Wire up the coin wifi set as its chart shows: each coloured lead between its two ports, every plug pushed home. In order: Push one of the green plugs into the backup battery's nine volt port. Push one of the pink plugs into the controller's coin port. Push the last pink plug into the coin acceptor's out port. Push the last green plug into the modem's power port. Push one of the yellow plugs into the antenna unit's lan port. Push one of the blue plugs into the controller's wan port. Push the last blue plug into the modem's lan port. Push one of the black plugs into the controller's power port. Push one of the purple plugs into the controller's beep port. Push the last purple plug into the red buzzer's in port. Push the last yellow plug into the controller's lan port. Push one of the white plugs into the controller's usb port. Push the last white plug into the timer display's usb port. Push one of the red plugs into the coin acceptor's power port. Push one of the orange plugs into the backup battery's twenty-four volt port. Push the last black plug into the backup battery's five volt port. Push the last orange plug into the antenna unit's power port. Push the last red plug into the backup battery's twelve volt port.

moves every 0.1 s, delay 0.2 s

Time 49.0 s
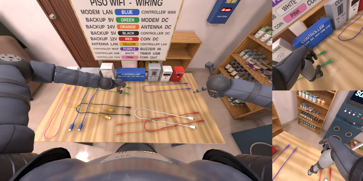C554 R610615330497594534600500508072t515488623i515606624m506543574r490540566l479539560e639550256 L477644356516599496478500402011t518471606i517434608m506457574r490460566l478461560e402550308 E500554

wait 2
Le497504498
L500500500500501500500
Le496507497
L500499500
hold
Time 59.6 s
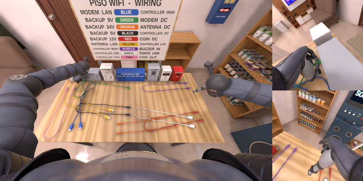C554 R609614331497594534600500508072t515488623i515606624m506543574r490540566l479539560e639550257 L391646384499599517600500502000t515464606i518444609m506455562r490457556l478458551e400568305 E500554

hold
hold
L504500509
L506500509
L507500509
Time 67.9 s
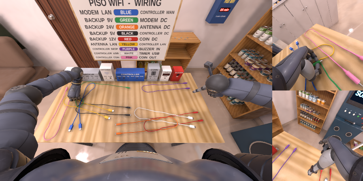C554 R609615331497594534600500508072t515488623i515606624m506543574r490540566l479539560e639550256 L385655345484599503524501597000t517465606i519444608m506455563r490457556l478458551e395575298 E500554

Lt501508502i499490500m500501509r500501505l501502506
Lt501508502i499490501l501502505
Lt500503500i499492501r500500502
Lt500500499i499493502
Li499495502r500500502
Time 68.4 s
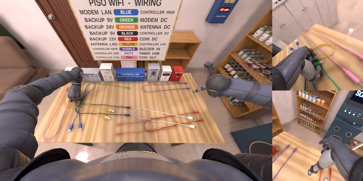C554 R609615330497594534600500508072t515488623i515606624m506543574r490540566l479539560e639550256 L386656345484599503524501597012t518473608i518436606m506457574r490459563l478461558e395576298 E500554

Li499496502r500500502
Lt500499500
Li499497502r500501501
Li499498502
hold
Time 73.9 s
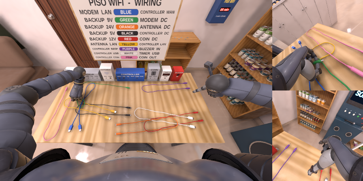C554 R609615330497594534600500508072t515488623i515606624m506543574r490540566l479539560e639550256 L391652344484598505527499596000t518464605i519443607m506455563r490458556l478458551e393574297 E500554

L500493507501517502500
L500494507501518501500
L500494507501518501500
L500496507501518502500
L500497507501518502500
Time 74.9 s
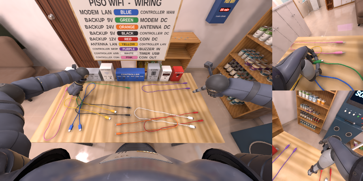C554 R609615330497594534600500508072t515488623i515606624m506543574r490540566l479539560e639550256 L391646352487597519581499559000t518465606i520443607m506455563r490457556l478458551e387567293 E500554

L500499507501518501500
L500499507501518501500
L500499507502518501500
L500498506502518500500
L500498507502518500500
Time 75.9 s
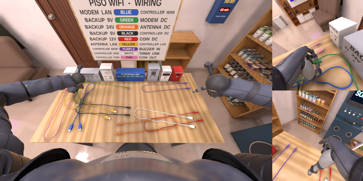C554 R609615330497594534600500508072t515488623i515606624m506543574r490540566l479539560e639550256 L392644361500596529600499502000t518465606i520444607m506455563r490457556l478458551e380563286 E500554

L500500512
L500500506
hold
hold
hold
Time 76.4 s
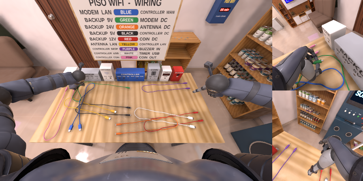C554 R609615330497594534600500508072t515488623i515606624m506543574r490540566l479539560e639550256 L392644367501596530600499498000t518465606i520443607m506455563r490457556l478458551e382564289 E500554

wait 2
L500501506498497500500
L500502513496492500500
L501503520494489500500
L501504523493487500500
L501504523493487500500
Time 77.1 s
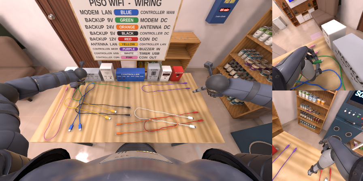C554 R609615331497594534600500508072t515488623i515606624m506543574r490540566l479539560e639550256 L392645371499597526600499506000t518464606i520443607m506455563r490457556l478458551e386565293 E500554

L501503520494489500500
L501501516497493500500
L500499511
L500499508
L499499506
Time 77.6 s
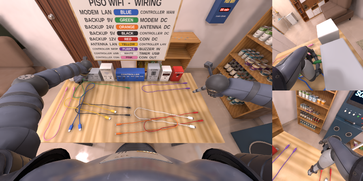C554 R609615330497594534600500508072t515488623i515606624m506543574r490540566l479539560e639550256 L392647381496599516597500524000t518464606i520443607m506455563r490457556l478458551e403569306 E500554

L500500505
L500500504
hold
hold
L500500500
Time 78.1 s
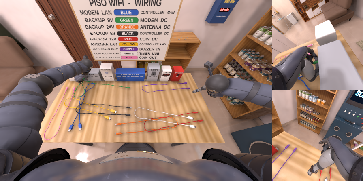C554 R609615331497594534600500508072t515488623i515606624m506543574r490540566l479539560e639550257 L392647383496599516597500524000t516464605i520443607m506455563r490457556l478458551e406570308 E500554

L500500498
L499501498
L499502499
L499502500
L500501502
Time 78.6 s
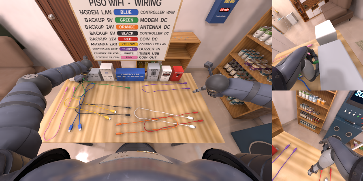C554 R609615330497594534600500508072t515488623i515606624m506543574r490540566l479539560e639550256 L392647382496599516597500524000t517464605i520443607m506455563r490457556l478458551e405570307 E500554

L500500504
L500500504
hold
L501500502
hold
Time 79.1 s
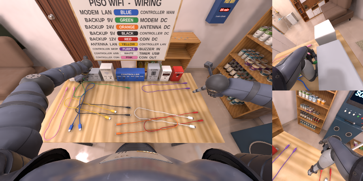C554 R609615331497594534600500508072t515488623i515606624m506543574r490540566l479539560e639550256 L392647383496599516597500524000t517464605i520443607m506455563r490457556l478458551e407570308 E500554

hold
hold
Lt503485492i502515490
Lt504483490i503517488
L501499503t504482490i503518488
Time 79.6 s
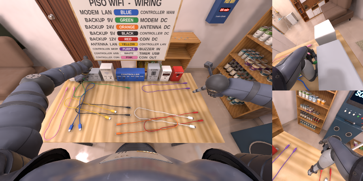C554 R609615331497594534600500508072t515488623i515606624m506543574r490540566l479539560e639550256 L392647383496599516597500524000t517464605i520443607m506455563r490457556l478458551e407570308 E500554

L501498504
L501498505
L502498506
L502498507
L502499508
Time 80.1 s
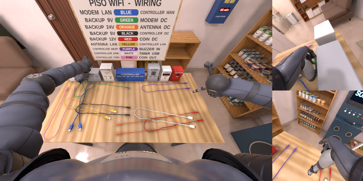C554 R609615331497594534600500508072t515488623i515606624m506543574r490540566l479539560e639550257 L392647384495599516597501524000t516463605i519444607m506455563r490457556l478458551e408571309 E500554

L502499509
L502499509
L502499509
hold
hold
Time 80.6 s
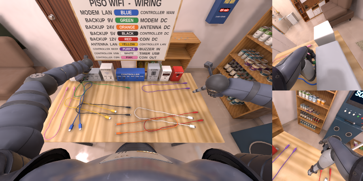C554 R609615331497594534600500508072t515488623i515606624m506543574r490540566l479539560e639550257 L392647385495599516597501524000t515463604i519443607m506455563r490457556l478458551e409571310 E500554

hold
L503499508
L505499508
L506499509
L506499509
L506499509
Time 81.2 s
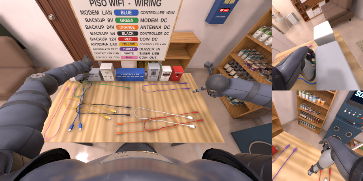C554 R609614331497594534600500508072t515488623i515606624m506543574r490540566l479539560e639550257 L393647386495599516597501525000t514462604i518443607m506455563r490457556l478458551e410571310 E500554

L505500509
L504500510
L503499510
hold
hold
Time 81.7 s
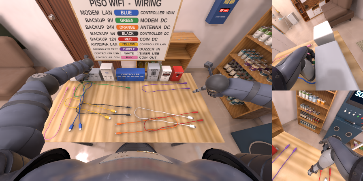C554 R609614331497594534600500508072t515488623i515606624m506543574r490540566l479539560e639550257 L393647386495599516597501525000t514461604i518442608m506455563r490457556l478458551e411571311 E500554

hold
L503498509
L502497509
L501498509
L500500509
L501501509
L502501509
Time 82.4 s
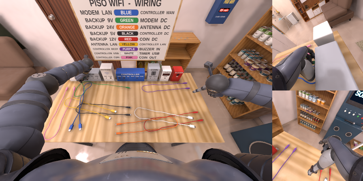C554 R609614331497594534600500508072t515488623i515606624m506543574r490540566l479539560e639550257 L392647386495599516597501525000t513461604i518443608m506455563r490457556l478458551e410571311 E500554

L503500509
L504499509
hold
L503499509
hold
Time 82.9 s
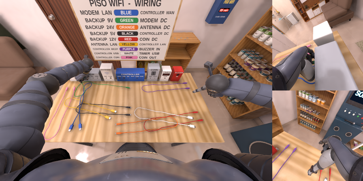C554 R609614331497594534600500508072t515488623i515606624m506543574r490540566l479539560e639550257 L393647386495599516597501525000t513461603i518442608m506455563r490457556l478458551e411571311 E500554

hold
L502499504t506486493i504517489
L502499500t506488494i503516490
L502499497t505488495i503515491
L503499495t505489495i503514492
L502499492
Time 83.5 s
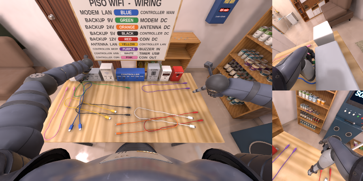C554 R609615331497594534600500508072t515488623i515606624m506543574r490540566l479539560e639550257 L393647385495599517597500524000t514462604i519443608m506455563r490457556l478458551e409571309 E500554

R500500500 L500499489t504490495i503513492
L498499487
L499500487
L499499487
L500497486502500500500t502490496i502512493
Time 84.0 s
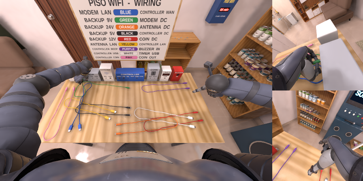C554 R609615331497594534600500508072t515488623i515606624m506543574r490540566l479539560e638550256 L393646380495599516597500524000t516463604i518443608m506455563r490457556l478458551e403569306 E500554

L500494483505500501500
R500500499 L500492481507500502500
L500493482506500502500
L500495485505500501500
L500498492
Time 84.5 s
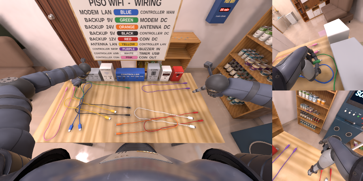C554 R609615331497594534600500508072t515488623i515606624m506543574r490540566l479539560e639550256 L392644372494597523597501524000t516463605i518443608m506455563r490457556l478458551e393566299 E500554

L500500497501500500500
hold
hold
hold
hold
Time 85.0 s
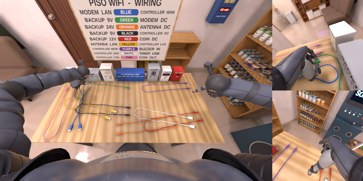C554 R609615330497594534600500508072t515488623i515606624m506543574r490540566l479539560e639550256 L392643368493596528597500524000t516463605i518443608m506455563r490457556l478458551e389565295 E500554

hold
L507500498500502500500
L515500496500506500500
L527500493499511500500e499495500
L537500491499515500500
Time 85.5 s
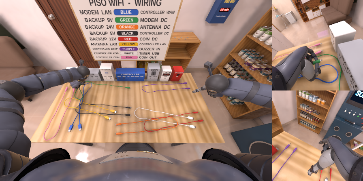C554 R609615330497594534600500508072t515488623i515606624m506543574r490540566l479539560e639550256 L394643368493596527597500523000t516463605i518443608m506455563r490457556l478458551e389565295 E500554

L544500490499517500500
L545500489498518500500
L546500489498518499500
L546501488499518499500
L547501488499518500500
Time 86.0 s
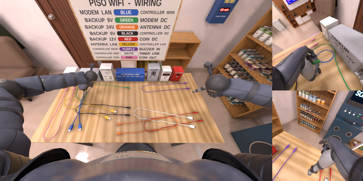C554 R609615330497594534600500508072t515488623i515606624m506543574r490540566l479539560e639550256 L413643363500596526600501496000t516463605i518443608m506455563r490457556l478458551e389564296 E500554

L547501489498519500500
L547501489498519500500
L547501489499518500500
L546501488499518500500
L546501489499519500500
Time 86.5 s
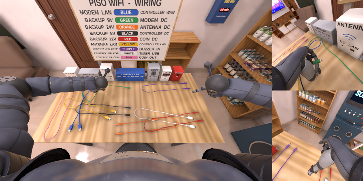C554 R609615330497594534600500508072t515488623i515606624m506543574r490540566l479539560e639550256 L438644357509597522593500463000t516463605i518443608m506455563r490457556l478458551e394565300 E500554

L547500489499519501500e521500515
L547500489499518501500
L547500489499518500500
L546501489499518500500
L546501488499519501500
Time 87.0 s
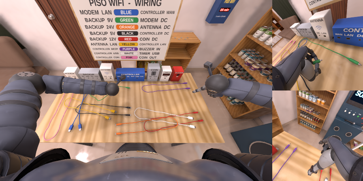C554 R609615330497594534600500508072t515488623i515606624m506543574r490540566l479539560e639550256 L465644349514598516573500432000t516463605i518443608m506455563r490457556l478458551e406567308 E500554

L546501488499519501500
L547500489499518501500
L547500489499518501500
L547501489499518501500
L544502490500518501500
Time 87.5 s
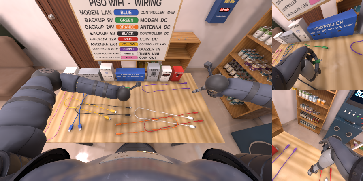C554 R609615330497594534600500508072t515488623i515606624m506543574r490540566l479539560e639550256 L490645343517598509546500411000t516463605i518443608m506455563r490457556l478458551e421568315 E500554

L536507492500514501500
L526513493500510500500
L515520496500506500500
L506523499500503500500
L501520500
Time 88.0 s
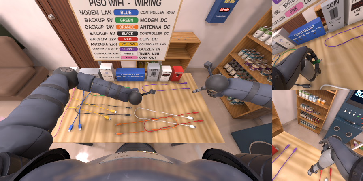C554 R609615330497594534600500508072t515488623i515606624m506543574r490540566l479539560e638550256 L508648338516599504523500403000t516463605i518443608m506455563r490457556l478458551e432570317 E500554

L499514499
L500506500
L500502500
hold
hold
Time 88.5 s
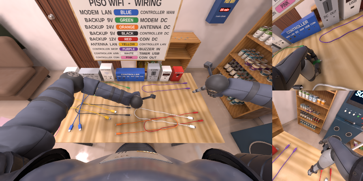C554 R609615330497594534600500508072t515488623i515606624m506543574r490540566l479539560e639550256 L510657338516599504520500402000t516463605i518443608m506455563r490457556l478458551e434575316 E500554

hold
Lt502495498i501506497
Lt500499500i500501500
Lt500501500i500499500
Lt500503501i500497500
Lt501504501i500496500
Lt501506499i499493499m500501503r500501502l500501501
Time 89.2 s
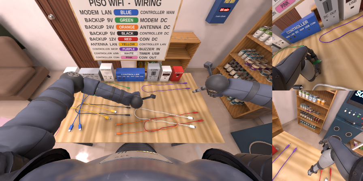C554 R609615331497594534600500508072t515488623i515606624m506543574r490540566l479539560e639550256 L510656338516599504520500402001t515464605i518442609m506455563r490457556l478458551e434575316 E500554

Lt501506500i499493499m500501507r500504504l500500503
Lt501503500i499494499m500502507r500501505l501502504
Lt501501501i500499500m500501507r500501503l501502506
Li500501500m500500505r499499504
Ll500501504
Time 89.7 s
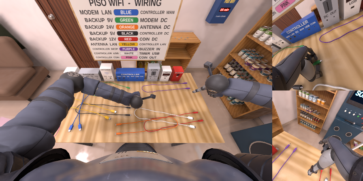C554 R609615330497594534600500508072t515488623i515606624m506543574r490540566l479539560e639550256 L510657338516599504520500402012t516472605i517433608m506456569r490459559l478459554e434575316 E500554

Li500501500r500500503l500500502
Lm500500501r500500502
hold
Lr500501501
Lr500501501
hold
L497500500500502500500r500500501
L493500499500506500500
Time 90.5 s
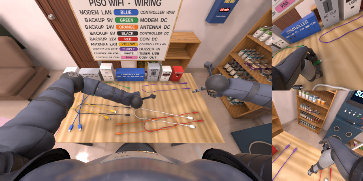C554 R609615330497594534600500508072t515488623i515606624m506543574r490540566l479539560e639550256 L510657338516599504520500402011t517471606i517434608m506457574r490460565l478461559e434575316 E500554

L492500499500507500500
L494502499500505500500
L497502499500503499500
hold
L499502500t500501501
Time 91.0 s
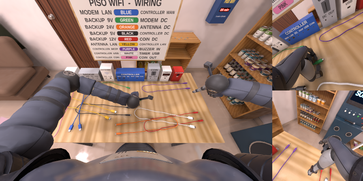C554 R609615331497594534600500508072t515488623i515606624m506543574r490540566l479539560e639550256 L508657337517599502512500401011t517471606i518434608m506457574r490460566l478461559e431574316 E500554

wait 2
Lt500496501i500505501
hold
Li501505500
Lt500497500i501505500
Li501505500
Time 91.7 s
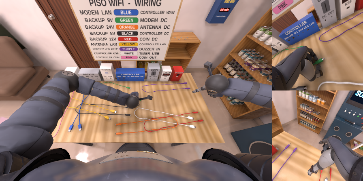C554 R609615331497594534600500508072t515488623i515606624m506543574r490540566l479539560e639550257 L507657337517598502511500401007t518469606i518438608m506457574r490460566l478461559e430573316 E500554

Li500505500
Lt500501500i500501500
Lt500499499i500502499m500500499r500500499
Lt500495497i501504497m500500497r500500497l501500497
Lt500493497i501506497
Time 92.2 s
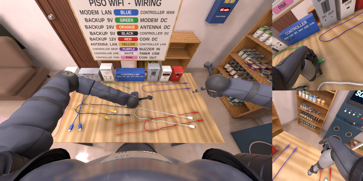C554 R609615331497594534600500508072t515488623i515606624m506543574r490540566l479539560e639550257 L507657337517598502511500401002t518467606i519443608m506457574r490460566l478461559e430573316 E500554

Li501506497m500500497r500500497
Lt500494498i501507497m500500497r500500497l501499498
Lm500500497l501499498
Lm500500497r500500497l500500498
Lm500500497l500500498
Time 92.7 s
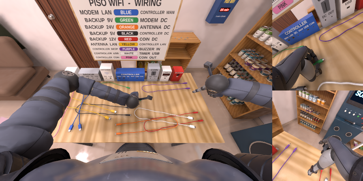C554 R609615331497594534600500508072t515488623i515606624m506543574r490540566l479539560e639550256 L507657337517598502511500401000t518465605i519444607m507457569r490460562l479460556e430573316 E500554

L500499500t501491496i502510495m500500497r500499497l500500498
L500495500t501490495m500500497l500499498
L498488500500499500500t501491496i502509496r500499498l500499498
L494480501500498500500t501494498i501506498m500499498r500499498
L485477502500495500500t501496499i500505498l500499499
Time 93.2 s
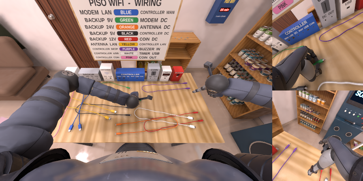C554 R609615330497594534600500508072t515488623i515606624m506543574r490540566l479539560e639550256 L507656337517598502511500401000t518465605i519444607m507457565r490459558l479460553e429573316 E500554

L472479505500490500500m500499499r499499499
L459485507500486499500t501495498m500499499r499499499
L451491508500483498500i501506497
L447496508500481499500i501505497
L446498508500480499500r500499500
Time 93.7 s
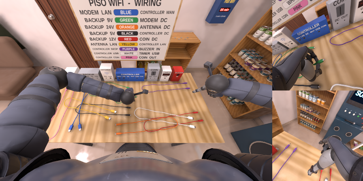C554 R609615330497594534600500508072t515488623i515606624m506543574r490540566l479539560e638550256 L493646340518598505528500404001t518466606i519444608m507455563r490458556l478458551e416566313 E500554

L446499508501481499500e467495483
L446500508501481499500e470493483
L446499509501481499500e473495482
L446499509501480499500
L446499509501480499500
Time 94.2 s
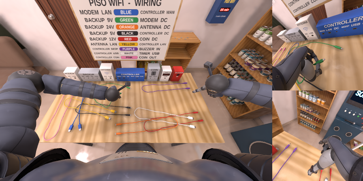C554 R609615330497594534600500508072t515488623i515606624m506543574r490540566l479539560e639550256 L465645345517598512560500420001t518466606i519444608m507455562r490457556l478458551e398564304 E500554

L446499509501481500500
L446499509501481500500
L447499508501481500500
L446499508502481500500
L446499509502481500500
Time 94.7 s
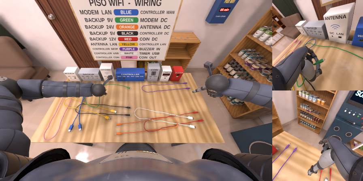C554 R609615330497594534600500508072t515488623i515606624m506543574r490540566l479539560e639550256 L439644350513597519582500443001t518466606i519444608m507455562r490457556l478458551e388562296 E500554

L446499509502480499500e489495487
L447499509501480500500
L448499510501481500500
L451499511502483500500
L460499513502486500500
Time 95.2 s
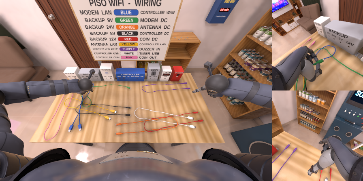C554 R609615330497594534600500508072t515488623i515606624m506543574r490540566l479539560e639550256 L407644356505596526598500479001t518466606i519444608m507455562r490457556l478458551e380560287 E500554

L473499518501490500500
L485499519500494501500t500494497i501506497
L495500516t500495497i501505497
L500500510
L500499504
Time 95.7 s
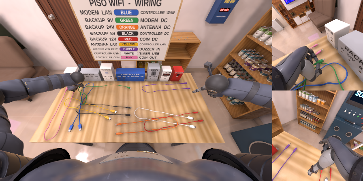C554 R609615330497594534600500508072t515488623i515606624m506543574r490540566l479539560e639550256 L391644365500596528600500499001t518466606i519444608m507455562r490457556l478458551e382561289 E500554

hold
hold
hold
hold
L500502507498499499500
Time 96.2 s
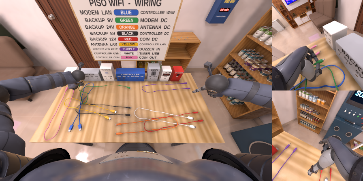C554 R609615330497594534600500508072t515488623i515606624m506543574r490540566l479539560e639550256 L391643367500596528600501498001t518466606i519444608m507455562r490457556l478458551e383561290 E500554

L500505516496498499500
L500507524494497500500
L500508527493497500500
L501505524494498500500i501506497
L501502518497498500500t501493497i502507496
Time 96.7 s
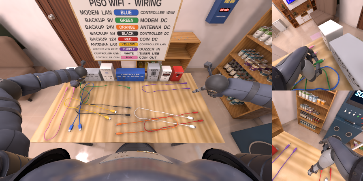C554 R609615330497594534600500508072t515488623i515606624m506543574r490540566l479539560e639550256 L391646374500598522600500502001t518466606i519444608m507455562r490457556l478458551e388563295 E500554

L500501512499499500500t500495498i501506497
L499500508
L499500505
L500500504t501495498
hold
